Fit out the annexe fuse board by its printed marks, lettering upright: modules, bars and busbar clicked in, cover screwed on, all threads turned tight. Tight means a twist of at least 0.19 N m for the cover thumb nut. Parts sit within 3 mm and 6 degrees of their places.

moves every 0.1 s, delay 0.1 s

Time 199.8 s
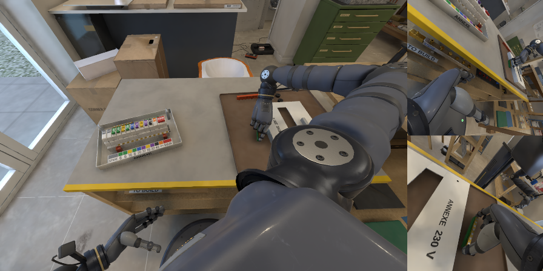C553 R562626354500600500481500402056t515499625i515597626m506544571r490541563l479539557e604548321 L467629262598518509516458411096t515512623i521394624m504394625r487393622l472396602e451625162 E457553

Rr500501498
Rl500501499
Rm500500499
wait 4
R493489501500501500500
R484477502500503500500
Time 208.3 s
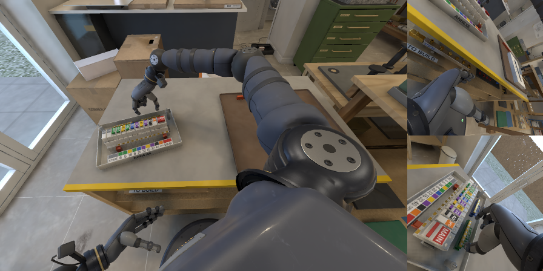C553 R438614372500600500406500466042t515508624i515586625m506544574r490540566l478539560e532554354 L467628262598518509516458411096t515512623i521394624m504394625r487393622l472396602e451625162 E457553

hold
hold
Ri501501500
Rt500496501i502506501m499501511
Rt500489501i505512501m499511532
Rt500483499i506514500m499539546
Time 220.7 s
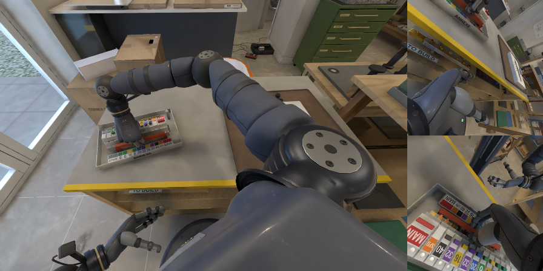C553 R437622338493597525535525410008t515533625i524556624m506556624r490543556l478542551e504554347 L467628262598518509516458411096t515512623i521394624m504394625r487393622l472396602e451625161 E457553

R501502497
R501503497
R501505497e500500500
R501507497e499500500 Le500500500
hold
Rt502518494m499499500
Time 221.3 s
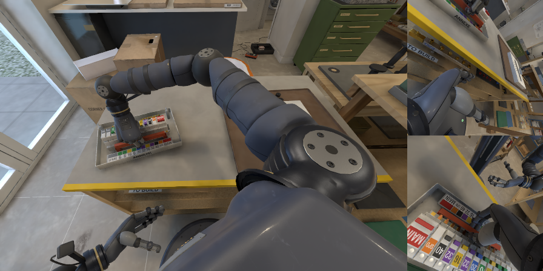C553 R437623338492597525535526410008t515532625i523555624m506555624r490543556l478542551e504553347 L467628262598518509516458410096t515512623i521394624m504394625r487393622l472396602e450625162 E457553

hold
hold
R501503498
R501500498
R501496498
R501493497
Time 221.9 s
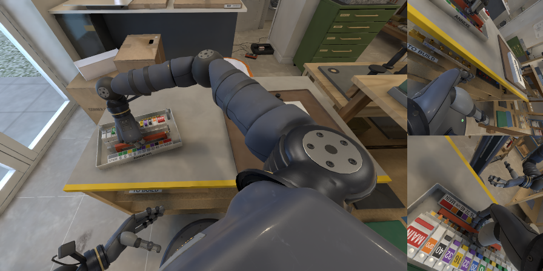C553 R437622338493597525535526410008t515532625i523555624m506555624r490543556l478542551e504553347 L467629262598518509516458411096t515512623i521394624m504394625r487393622l472396602e451625161 E457553

R501488497
R501486499t501518494
R500488501t500514495i499493497m500494497
R500491501
R500494500
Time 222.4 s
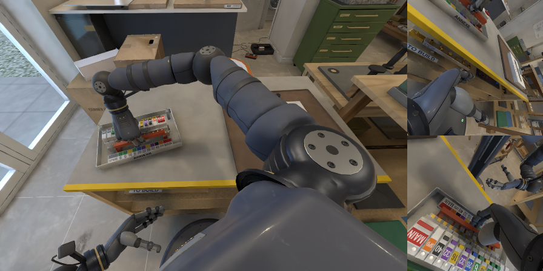C553 R437617337493597524535525410007t515536624i524558625m506559626r490543556l478542551e505550347 L467628262598518509516458411096t515512623i521394624m504394625r487393622l472396602e451625162 E457553

hold
hold
hold
R500504500507501504500
R500507501512502508500
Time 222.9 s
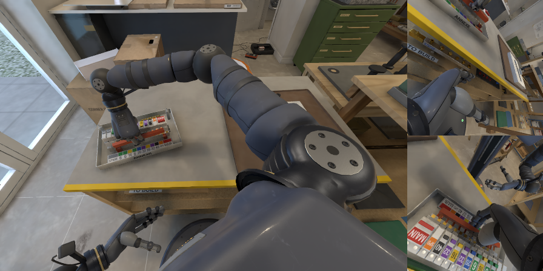C553 R437617337491595528534530411007t515536624i524558625m506558625r490543556l478542551e506550348 L467629262598518509516458411096t515512623i521394624m504394625r487393622l472396602e451625161 E457553

R500508501509502506500e508496503
R500510501e502499501
R499510500
R499507500
R501505499
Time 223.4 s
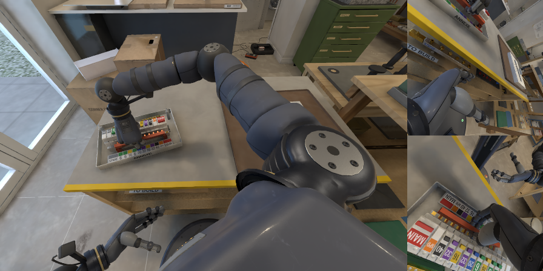C553 R437622338487592536530539413007t515536624i524558625m506559625r490543556l478542551e507550348 L467629262598518509516458411096t515512623i521394624m504394625r487393622l472396602e451625161 E457553

R501504499
R501503499t502516495i499495499
R501502498
R501502497
R501501497i499498499m500497499
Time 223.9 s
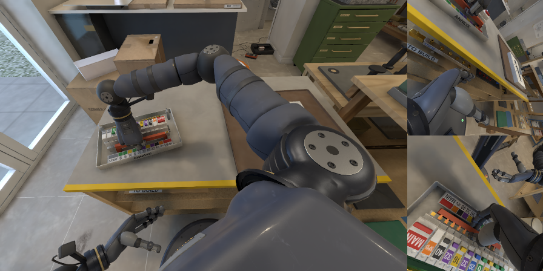C553 R437623338487592536530538413009t515532625i523555624m506556624r490543556l478542551e507551348 L467629262598518509516458411096t515512623i521394624m504394625r487393622l472396602e451625161 E457553

R501502497
R501503498
R501504498
R501506498
hold
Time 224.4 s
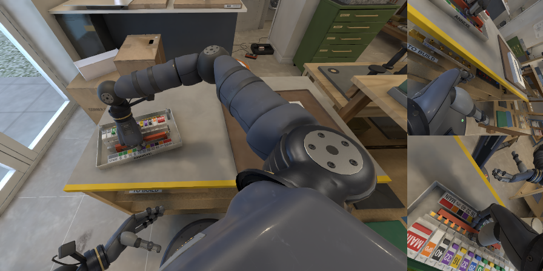C553 R437623338486592536530539413009t515532625i523555624m506556624r490543556l478542551e507551348 L467629262598518509516458410096t515512623i521394624m504394625r487393622l472396602e451625162 E457553

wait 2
R501509498t503528489i500495499m500495499
R501513498t503534486i499493498m500493498
R501515498t504534485m500492497
R501517498t503533486i498491496m499490494
R501518498499499499500i498491496
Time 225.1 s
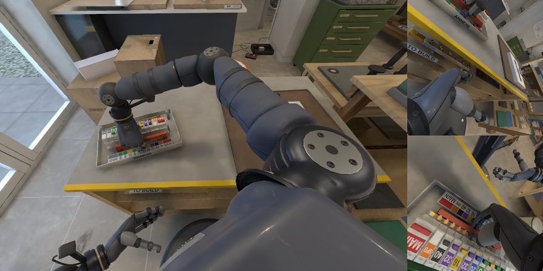C553 R436624338486592537530540413008t515531625i523554624m506555624r490543556l478542551e507552349 L466629262598518509516458410096t515512623i521394624m504394625r487393622l472396602e450625162 E457553

R501516498m499490495
R501511499
R500506499
R500502499
R500499498
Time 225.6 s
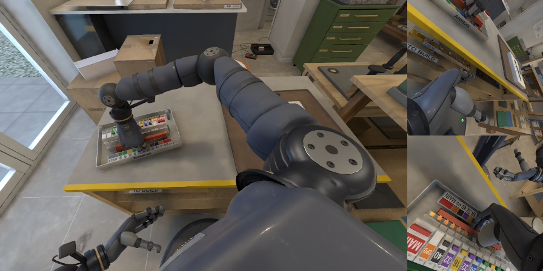C553 R437624338486592537530539413008t515531625i522553623m506554624r490543556l478542551e507552348 L467629262598518509516458411096t515512623i521394624m504394625r487393622l472396602e451625162 E457553

R500499498
hold
Rt503532487i499490496
hold
Rt503529489i499492497m500491495
R501498497t502523492i498495498m500494496
R501496498t501519494i499497499m500496498
R501495498t501516496i499498500m500497499
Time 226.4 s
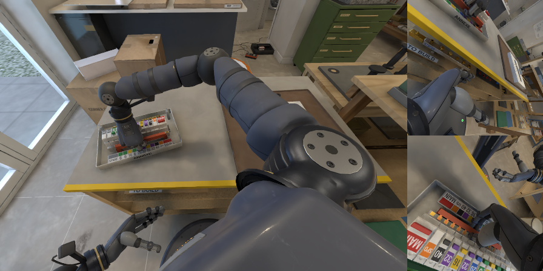C553 R437624337487592536530538413008t515532625i523554624m506555624r490543556l478542551e508552348 L467629262598518509516458411096t515512623i521394624m504394625r487393622l472396602e451625161 E457553

R501493497t501513497i500499500m500498499
Rt501511497
Rt501511497
Rt501510497m500498499r500500501
Rr500500502l500500501
Rt501509498m500499500l501499502
Rr500499502
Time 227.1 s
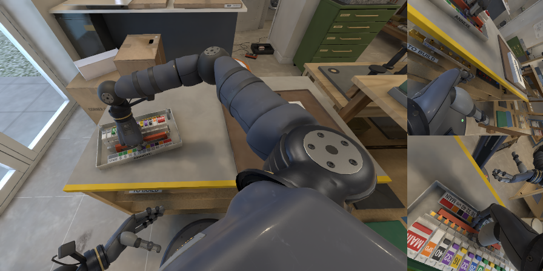C553 R437623337487592536531538413010t515531626i523556625m507556624r490543558l478541553e508552348 L467629262598518509516458411096t515512623i521394624m504394625r487393622l472396602e451625161 E457553

Rt501507499i500499500
R500497497t500503500m500500499r500500499l500501499
R501497497t500499500i500501500m500501500
R501493497t500498499i500503500m500502500e500492501
R500487497t500498499i500504500m500504500
R500482497t500497499i500505500m500505500
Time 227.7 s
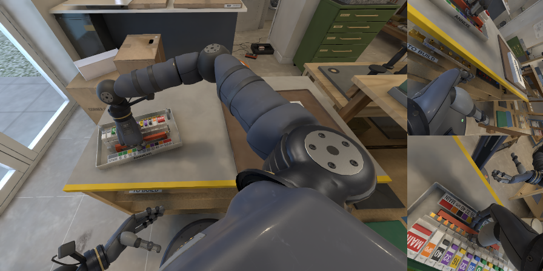C553 R437620337486592536531538413015t515528625i523558625m507558624r490542557l478542552e508549348 L467628262598518509516458411096t515512623i521394624m504394625r487393622l472396602e451625162 E457553

R501482498t500499499i500505500m500505500r500500503l500499501
R501489499t500501500m500504501r500499504l501497503
R500496499t500502500l500499503
Rt500502500i500501501l500499502
Rr500500502l500500502
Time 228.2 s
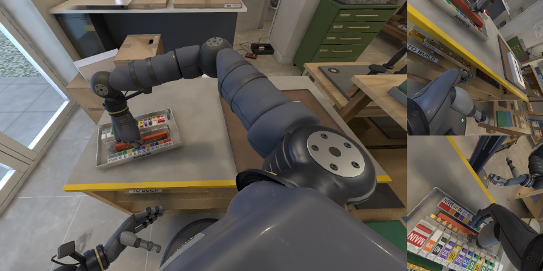C553 R437615336486592536531539413020t515528625i523563625m507564625r490541561l478540555e508547349 L467628262598518509516458411096t515512623i521394624m504394625r487393622l472396602e451625162 E457553

Ri500501500
Rr500500502l500500502
R502499500500501500500t500497500i500504500m500504500r500500502
R509490501500503500500t500490499i500511500m500511500l500500502
R519481503499506500500r500500502
R535482505498510499500t500493500m500507500l501500502
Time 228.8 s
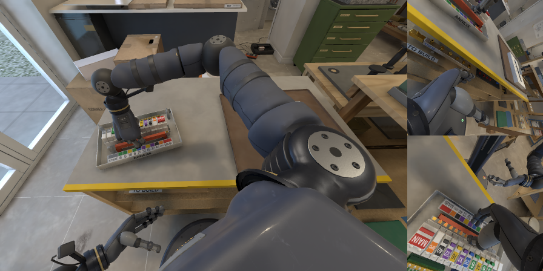C553 R442611337488592536526538411037t515521624i523573625m507573625r490541564l478539558e513545350 L467628262598518509516458411096t515512623i521394624m504394625r487393622l472396602e451625162 E457553

R549489507497515499500r500499501e550492511
R558492509496518500500r500499501e561495509
R563493509495519499500e568498504
R563493509495519499500e571501498 Le500499500
R563494508496519500500e572503491
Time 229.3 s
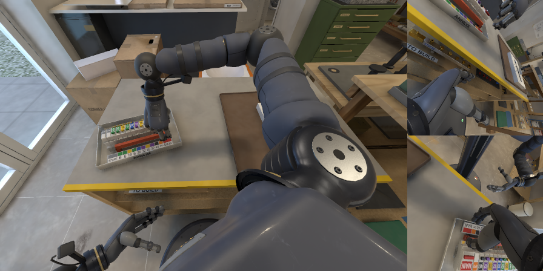C553 R473606341500595531497531405042t515518625i523575625m507575625r490540566l479539560e547543353 L467628262598518509516458411096t515512623i521394624m504394625r487393622l472396602e450625162 E457553

R563495509496519500500e572504484
R564496509495519500500
R564496509496520500500
R564497509496520500500
R564497510496519501500
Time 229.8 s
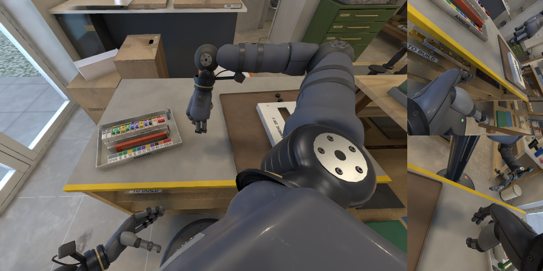C553 R509604345508597522461524411042t515518625i523575625m507575625r490540566l479539560e586548338 L467629262598518509516458411096t515512623i521394624m504394625r487393622l472396602e450625161 E457553

R564498510496519501500
R564498509496519501500
R564499509497520502500e539513448
R564499509497520502500e532516449
R564500509497519502500
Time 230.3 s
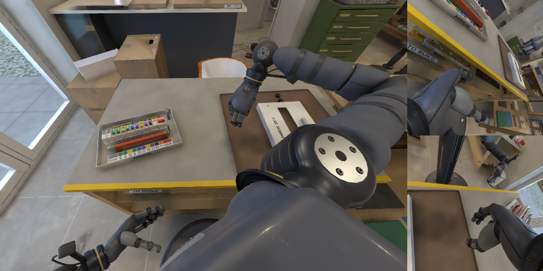C553 R544603350510599512430515430042t515518625i523575625m507575625r490540566l479539560e610555311 L467629262598518509516458410096t515512623i521394624m504394625r487393622l472396602e450625162 E457553

R564501510497519502500
R564501510497519502500
R564502509498519502500e510507468
R565502509498519503500e507506474
R565503510498519503500e504504482
